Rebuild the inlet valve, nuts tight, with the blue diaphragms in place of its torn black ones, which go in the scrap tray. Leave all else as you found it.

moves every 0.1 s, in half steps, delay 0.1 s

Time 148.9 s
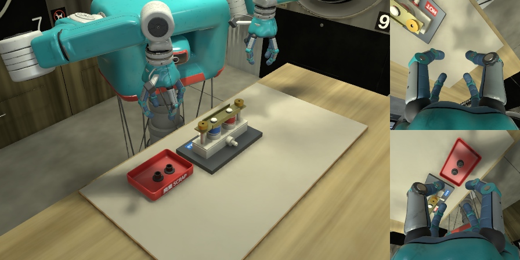C535 R480617437500600500442500582055t500466623i534500623m500534623r466500623e409579434 L548616511500600500434500575055t500534623i534500623m500466623r466500624e604572556

done
